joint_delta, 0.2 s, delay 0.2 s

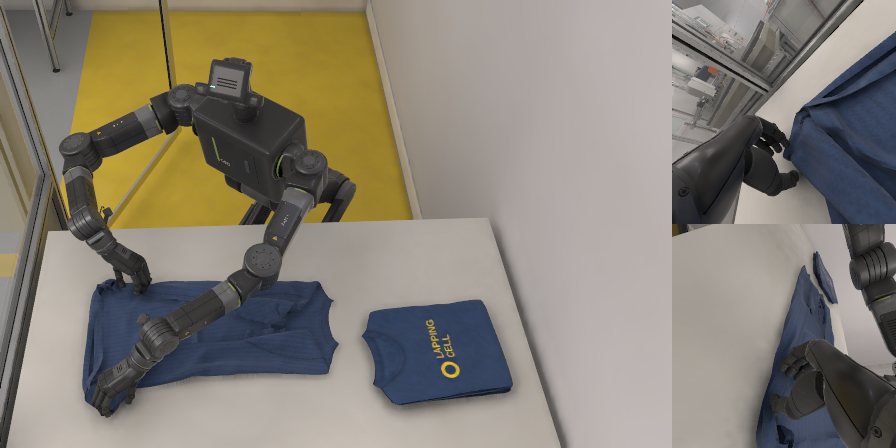R joints 86 30 -73 87 105 -70 -72, 529 -30 820, 25 13 -96, -46 89 0, 34, tips 15 22 124, 21 72 125, 4 71 125, -13 72 122, -27 73 110. L joints 93 17 -79 34 81 -42 -23, 804 185 822, 26 13 -96, -81 57 -14, 36, tips 15 -21 125, 21 -72 126, 4 -72 125, -13 -72 122, -28 -75 109. Torso joints 172. Base. Camera 1249 968 2465, -57 -31 -76, -55 83 8

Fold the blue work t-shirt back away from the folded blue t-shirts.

R499498499496499500497499t500501500i500499501m500500500r500500500l500500500 L498496502492502502494501t500500500i500500500m500501500r500500500l500500500 B500500500
